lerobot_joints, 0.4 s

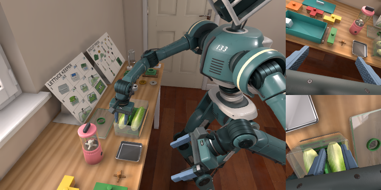R joints 70 5 -77 61 -119 88 -9, 557 -18 96, 11 -6 -99, 88 -45 12, 36. L joints -16 56 31 126 -108 67 -2, 435 377 252, 72 -27 -64, -33 -94 2, 110. Torso joints 419. Base. Camera 616 717 761, -19 -80 -57, -97 24 -2
{"right_j1.pos": 70.0, "right_j2.pos": 5.3, "right_j3.pos": -77.3, "right_j4.pos": 61.4, "right_j5.pos": -119.5, "right_j6.pos": 88.4, "right_j7.pos": -8.7, "right_grip.pos": 33, "left_j1.pos": -15.7, "left_j2.pos": 56.1, "left_j3.pos": 31.4, "left_j4.pos": 125.9, "left_j5.pos": -108.3, "left_j6.pos": 67.3, "left_j7.pos": -2.3, "left_grip.pos": 100, "t1.pos": 419.4, "forward.pos": 0.0, "left.pos": 0.0, "turn_left.pos": 0.0}

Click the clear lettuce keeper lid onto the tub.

{"right_j1.pos": 72.5, "right_j2.pos": 10.5, "right_j3.pos": -75.5, "right_j4.pos": 70.4, "right_j5.pos": -116.9, "right_j6.pos": 93.7, "right_j7.pos": -6.4, "right_grip.pos": 33, "left_j1.pos": -15.7, "left_j2.pos": 56.1, "left_j3.pos": 31.4, "left_j4.pos": 125.9, "left_j5.pos": -108.3, "left_j6.pos": 67.3, "left_j7.pos": -2.3, "left_grip.pos": 100, "t1.pos": 419.3, "forward.pos": -0.2, "left.pos": -0.1, "turn_left.pos": 0.0}
